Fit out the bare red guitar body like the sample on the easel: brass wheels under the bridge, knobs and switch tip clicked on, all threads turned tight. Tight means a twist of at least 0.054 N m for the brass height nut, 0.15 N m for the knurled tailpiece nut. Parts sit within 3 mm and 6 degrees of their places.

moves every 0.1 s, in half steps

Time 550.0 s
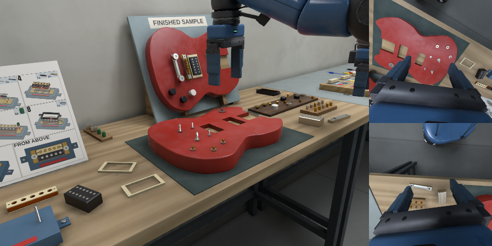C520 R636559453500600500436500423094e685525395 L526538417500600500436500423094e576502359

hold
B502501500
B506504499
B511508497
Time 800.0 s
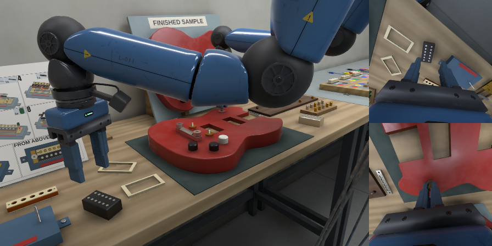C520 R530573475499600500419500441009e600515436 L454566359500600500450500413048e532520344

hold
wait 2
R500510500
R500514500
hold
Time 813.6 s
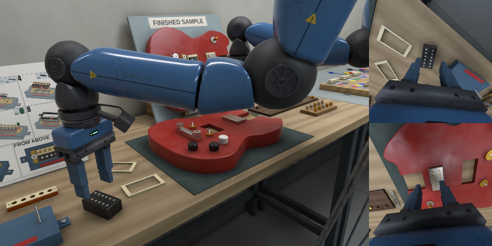C520 R542567456500600500419500441045e615522424 L455576360500600500450500413048e533521343

R571498568 L507508503
R577500574 L504504502
R580502574
R578500576
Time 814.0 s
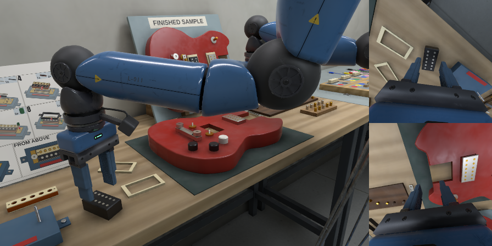C520 R559567472499600500419499441045e622524425 L456577360500600500450500413048e534521343

R576500577
R575500575
R573500572
R567500566
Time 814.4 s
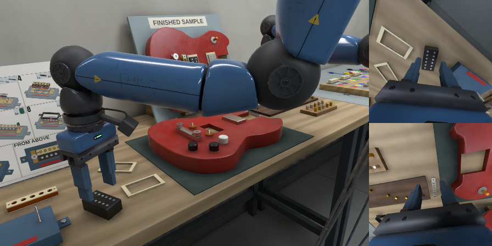C520 R575567488499600499419499441045e625524428 L456577360500600500450500413048e534521343

R549500549
R530498531
R515498516
R507500507
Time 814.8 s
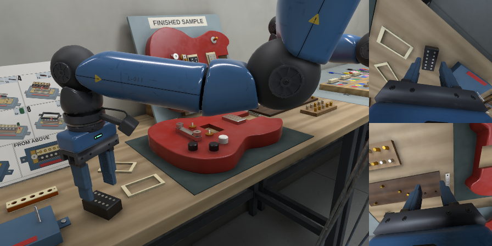C520 R583566496500600500419500441045e626524430 L456577360500600500450500413048e534521343

R502500503
hold
hold
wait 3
L498500501
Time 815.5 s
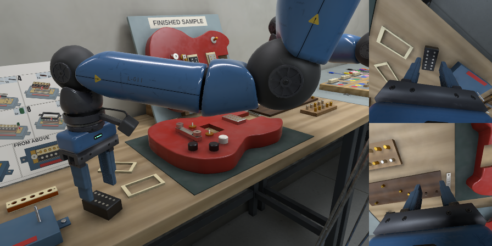C520 R584567496500600500419500441045e626524430 L456577360500600500450500413048e534521343

hold
L500498500
hold
hold
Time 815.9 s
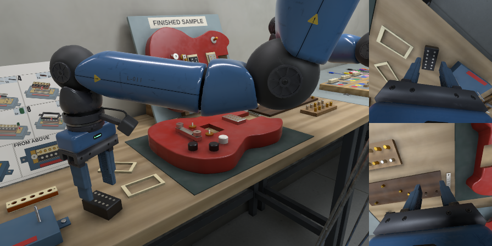C520 R584567496500600500419500441045e626524430 L456577360500600500450500413048e534521343

L501516502
L501532504
L501534504
L499526503
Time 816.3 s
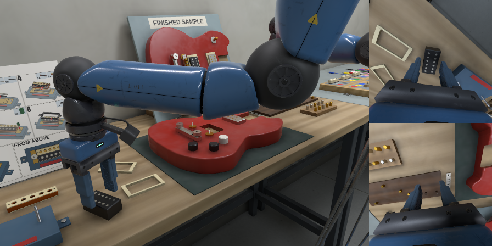C520 R584567496500600500419500441045e626524430 L456582361500600500450500413048e534521344

L500516500
L500508500
hold
L500500500
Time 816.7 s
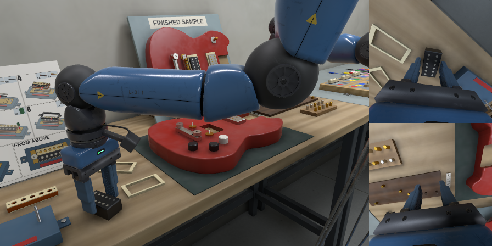C520 R584567496500600500419500441045e626524430 L456585361500600500450500413048e534521344

L500500500500500500483
hold
hold
hold
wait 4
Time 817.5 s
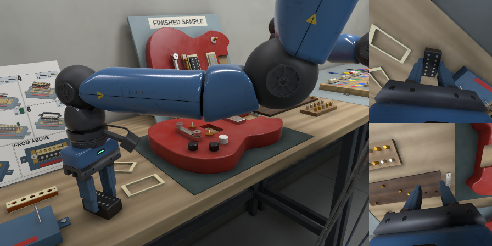C520 R584567496500600500419500441045e626524430 L456585361500600500450500413038e534521344

L502484499500502500500
L502466499
L501444502500506500500
L508428509500510500500
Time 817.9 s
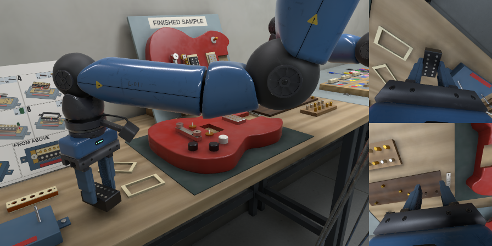C520 R583567496500600500419500441045e626524430 L456578361500600500448500415038e534521344

L524424530500510500500
L543430551500510500500
L558456570500510500500
L565482582499510498500
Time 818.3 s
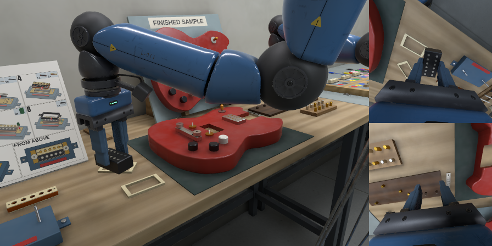C520 R583567496500600500419500441045e626524430 L462564369499600500442500418038e538522346

L570496586501512497500
L570500586502512499500
L570500586502510499500
L570500586500510500500
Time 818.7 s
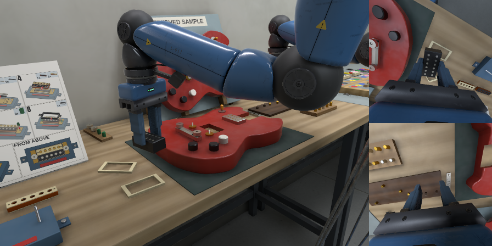C520 R584567496500600500419500441045e626524430 L480563390500600500435500424038e545523348

L571500587500510500500
L571500587502510499500
L569500587502510499500
L569500587502510499500
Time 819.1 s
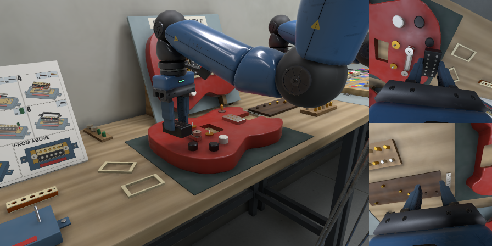C520 R584567496500600500419500441045e626524430 L495563409500600499429499430038e548523352

L571500587502510499500
L570500586502512499500
L566500583500512500500
L560500578500510500500
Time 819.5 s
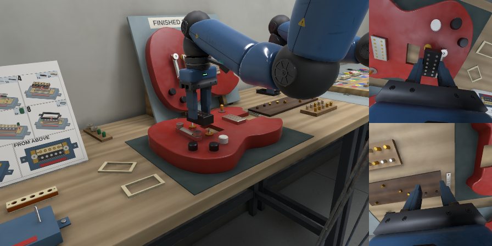C520 R584567496500600500419500441045e626524430 L509563425500600500424500435038e548522360

L544500557502508499500
L526500533502508499500
L514498517502506499500
L507498507
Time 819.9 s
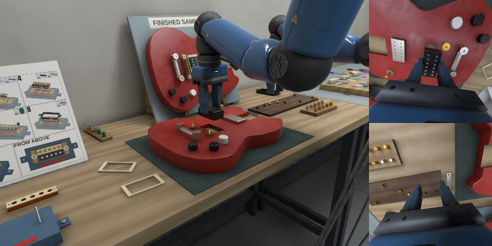C520 R584567496500600500419500441045e626524430 L517564436500600500420500440038e549520365

L502500503500502500500
L501500502
hold
hold
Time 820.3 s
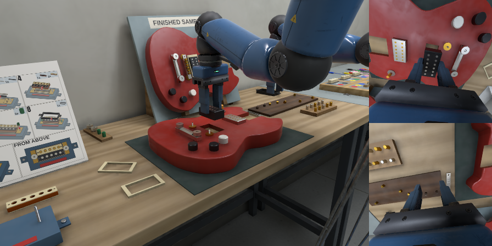C520 R584567496500600500419500441045e626524430 L518564437500600500419500441038e549520365

hold
hold
hold
L500514500
L500532500500498500500
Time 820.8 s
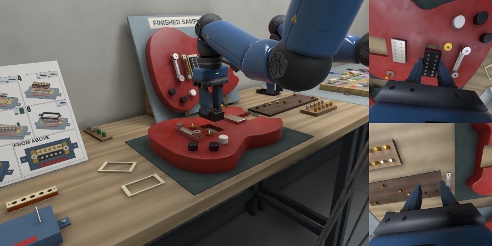C520 R584567496500600500419500441045e626524430 L518565437500600500419500441038e549520365

L502540499
L502538499
L502526499
L500514500
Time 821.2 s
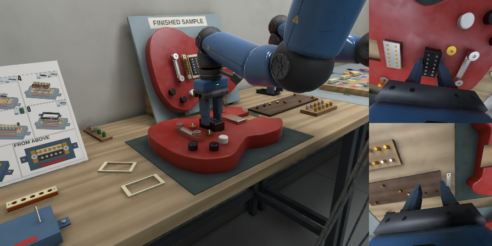C520 R584567496500600500419500441045e626524430 L518573437500600500419500441038e549521364

L500506500
L500502500
hold
hold
hold
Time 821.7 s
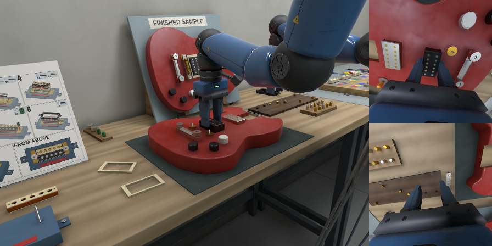C520 R584567496500600500419500441045e626524430 L518574437500600500419500441038e549521364

L500508500
L500514500
L502512499
L502506499
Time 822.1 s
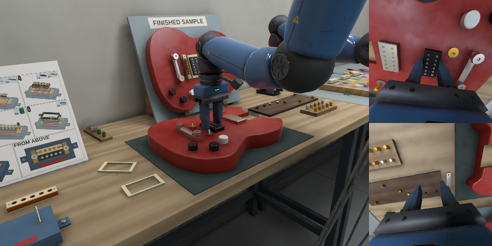C520 R584567496500600500419500441045e626524430 L518576437500600500419500441038e550521364

L500502500
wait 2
L500502500500500500510
L500502500500500500508
hold
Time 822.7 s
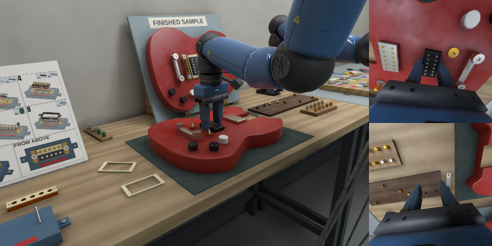C520 R584567496500600500419500441045e626524430 L518576437500600500419500441038e549521364

hold
hold
hold
hold
hold
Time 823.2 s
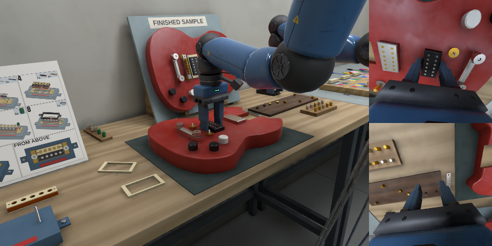C520 R584567496500600500419500441045e626524430 L518577437500600500419500441046e549521364

L499484498500498500500
L496468498500496500500
L485458491500486500500
L466458481500478500513
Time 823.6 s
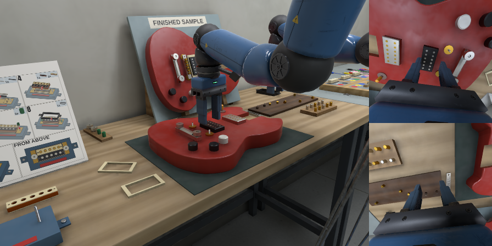C520 R584567496500600500419500441045e626524430 L515570436500600500424500435046e549521364

L441474469500474500500
L422492458500474500500
L409500449500474500500
L404500448500474500500
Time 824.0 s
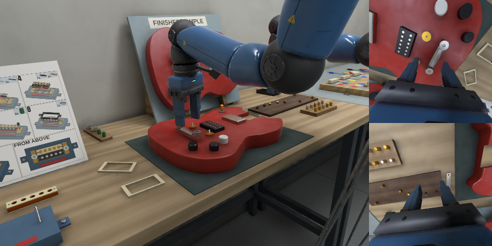C520 R584567496500600500419500441045e626524430 L498568426501600500439501421059e544521362

L403500446500474500500
L403500446498474501500
L401498448498474501500
L401498448498474501500
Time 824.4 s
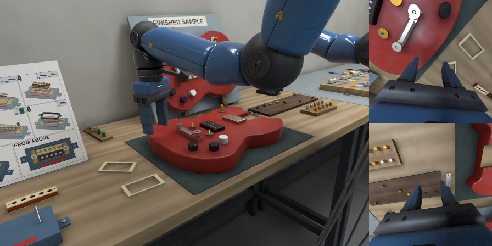C520 R584567496500600500419500441045e626524430 L476568414501600500456500410059e536519361

L403500446501474502500
L406506447501474502500
L418528455498474501500
L438550467498474501500
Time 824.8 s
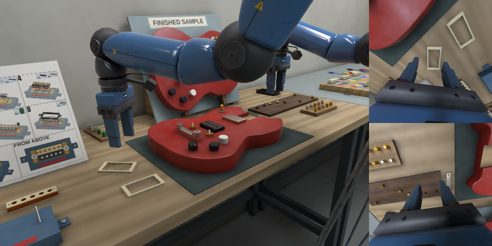C520 R584567496500600500419500441045e626524430 L457572404501600500474500403059e525515361

L465550480498476501500
L488536493501480502500
L500520500501486502500
L503510501500492500500
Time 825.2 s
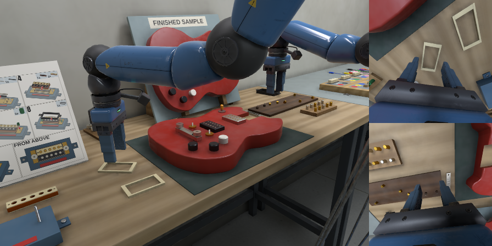C520 R584567496500600500419500441045e626524430 L454579402501600500488500401059e522513361

L501504502
hold
hold
L500500500
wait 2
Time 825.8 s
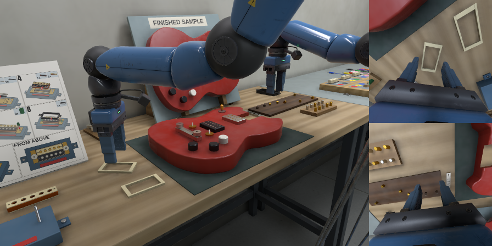C520 R584567496500600500419500441045e626524430 L454580402501600500488500401059e521513361

hold
L500516500
L499534498
L499538498
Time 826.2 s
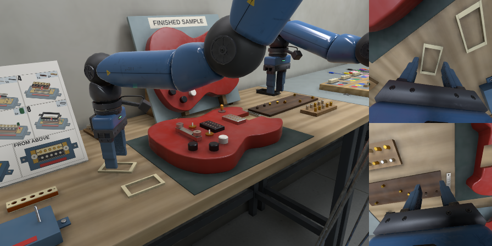C520 R584567496500600500419500441045e626524430 L454583402501600500488500401059e521513361

L500530500
L500520500
L500510500
hold
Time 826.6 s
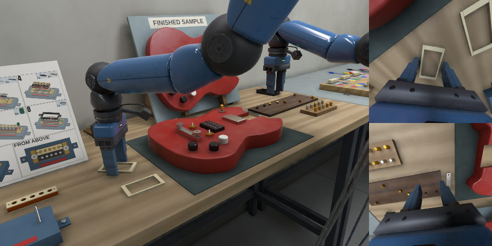C520 R584567496500600500419500441045e626524430 L453588402501600500488500401059e520512362

hold
L500500500500498500485
hold
hold
hold
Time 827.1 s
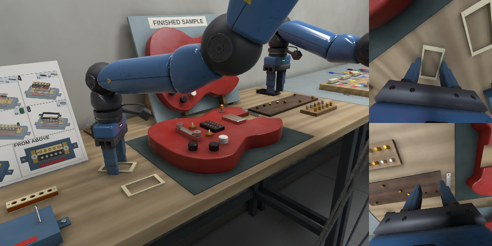C520 R584567496500600500419500441045e626524430 L453589402501600500489500401048e520512362

hold
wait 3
L502484499500502500500
L502466499500506500500
L504446502500514500500
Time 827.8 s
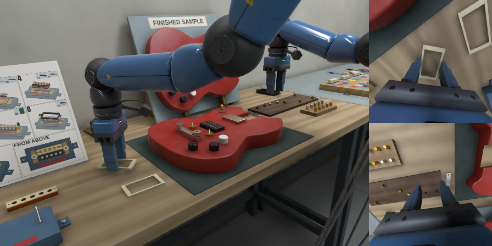C520 R583567496500600500419500441045e626524430 L453585402501600500487500401047e521513362

L510430505500522500500
L533424517500526500500
L559432531500526500500
L581458543500526500500
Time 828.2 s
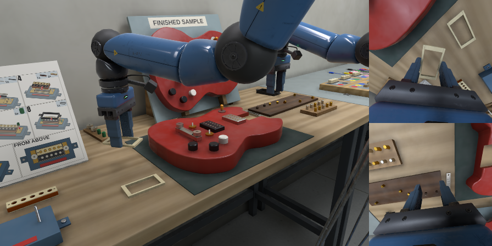C520 R583567496500600500419500441045e626524430 L460570406500600501469500405047e527515361

L592482550499528498500
L599496552499528498500
L599500552500526500500
L598500551500526500500
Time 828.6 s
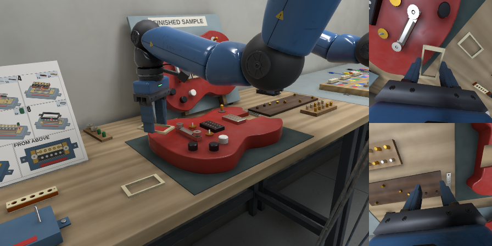C520 R584567496500600500419500441045e626524430 L481567417500600500450500413047e537519361

L596500552500526500500
L597500554501526497500
L596500552501526497500
L592500550500526500500
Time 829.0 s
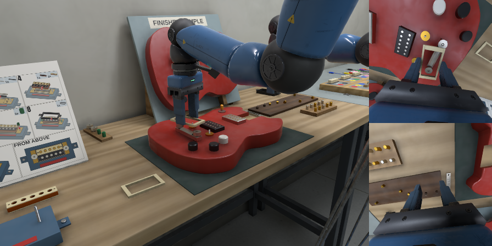C520 R584567496500600500419500441045e626524430 L503567429500600500434500425047e545521362

L584500545500526500500
L562500533501524497500
L538500521501520497500
L518500510502514499500
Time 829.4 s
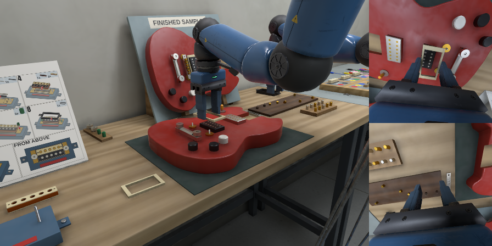C520 R584567496500600500419500441045e626524430 L517567436500600500422500438047e549521364

L509500503500508500500
L504500502500504500500
hold
hold
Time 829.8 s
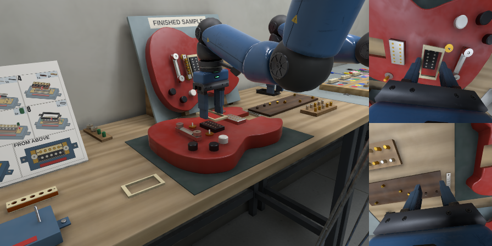C520 R584567496500600500419500441045e626524430 L518567437500600500419500441047e549521364

hold
hold
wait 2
L500518500500498500500
L502534499
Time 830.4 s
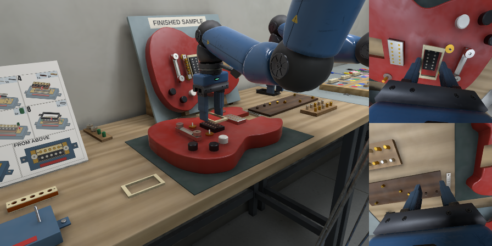C520 R584567496500600500419500441045e626524430 L518570437500600500420500440047e549521364

L502534499
L500526500
L499520498
L500516500
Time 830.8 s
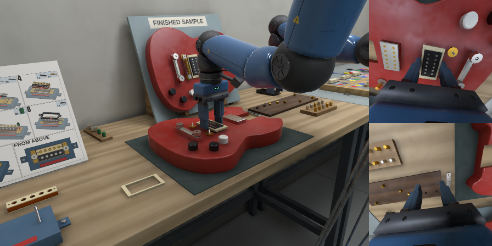C520 R584567496500600500419500441045e626524430 L518576437500600500420500440047e550521364

L500510500
L500504500
L500502500
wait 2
L500500500500500500510
L500500500500500500508
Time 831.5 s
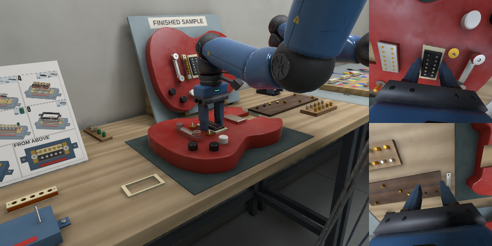C520 R584567496500600500419500441045e626524430 L518577437500600500420500440047e549521364

hold
hold
hold
hold
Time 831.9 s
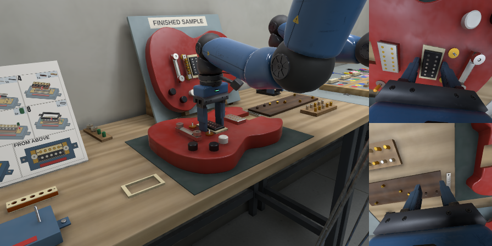C520 R584567496500600500419500441045e626524430 L518577437500600500420500440055e549521364

hold
hold
L500486500500498500500
L499470498500494500500
L490458488500478500500
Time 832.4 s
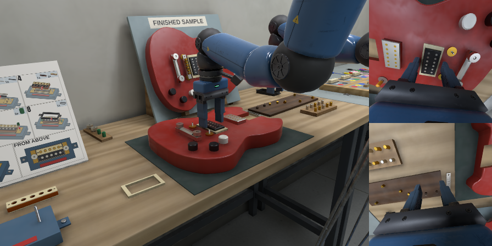C520 R584567496500600500419500441045e626524430 L518573437500600500422500437055e549521364

L479456471500460500503
L463472450500452500500
L448490431500450500500
L437500419500452500500
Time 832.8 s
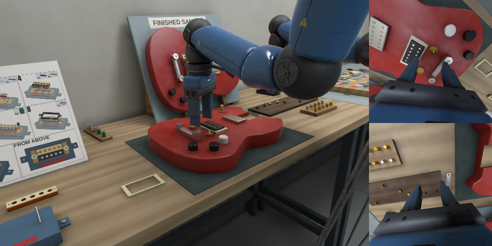C520 R584567496500600500419500441045e626524430 L508568424501600500450501414058e549522358

L433500415500452500500
L433500412498452501500
L432500411498452501500
L430500412498452501500
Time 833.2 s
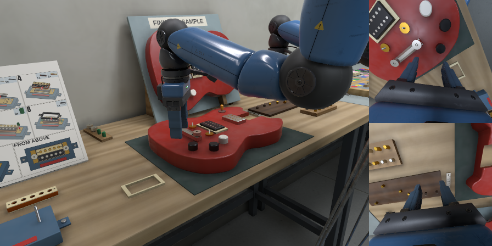C520 R584567496500600500419500441045e626524430 L493568405501600501484501401058e549524350

L431500413498452501500
L431502413498452501500
L434506414500452500500
L443528427500452500500
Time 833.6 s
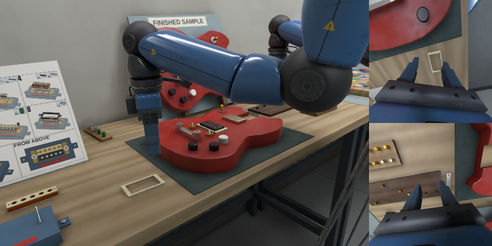C520 R584567496500600500419500441045e626524430 L478569386501600501522501402058e547524346

L454550444498452501500
L475550469498456501500
L491536489498462501500
L499522498498474501500
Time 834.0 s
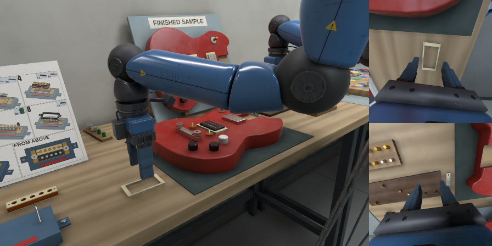C520 R583567496500600500419500441045e626524430 L474578380501600500549500413058e545524345

L500512500498486501500
hold
hold
hold
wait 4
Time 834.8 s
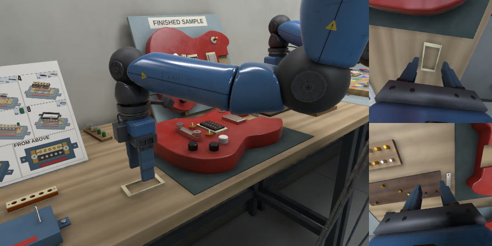C520 R584567496500600500419500441045e626524430 L474580380500600500554500416058e545524345

L500518500
L500534500
L500536500500498500500
L500530500
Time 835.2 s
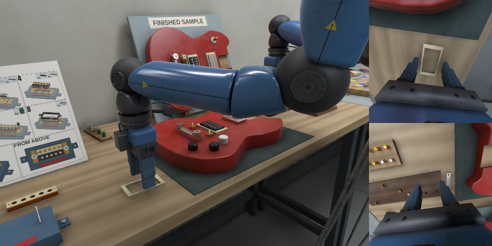C520 R584567496500600500419500441045e626524430 L474585380500600500554499416058e545524345

L500520500
L500510500
hold
L500500500
